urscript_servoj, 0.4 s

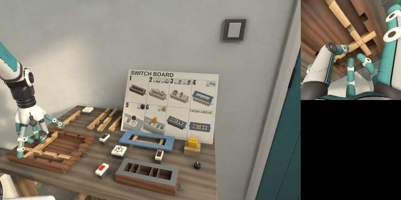R joints -12 11 122 0 47 -57, 481 95 58, 0 0 -100, 36 93 1, 28, tips 0 -21 148, 104 -33 137, 15 19 148, -13 17 147, -104 -34 137. Torso joints 547. Base. Camera -176 -328 497, 91 -5 -40, -6 -100 -2
servoj([-0.2179, 0.1864, 2.1219, 0.0066, 0.8280, -0.9887])
rq_move(209)
set_thumb([0.000, -0.021, 0.148])
set_index([0.104, -0.033, 0.137])
set_middle([0.015, 0.019, 0.148])
set_ring([-0.013, 0.017, 0.147])
set_little([-0.104, -0.034, 0.137])
set_torso([0.547])
set_base([0.000, 0.000, 0.0000])

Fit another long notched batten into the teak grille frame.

servoj([-0.1187, 0.1818, 1.9957, 0.0015, 0.9585, -0.5889])
rq_move(214)
set_thumb([0.000, -0.020, 0.147])
set_index([0.112, -0.037, 0.130])
set_middle([0.013, 0.017, 0.147])
set_ring([-0.013, 0.017, 0.146])
set_little([-0.112, -0.036, 0.130])
set_base([0.000, 0.000, -0.0002])
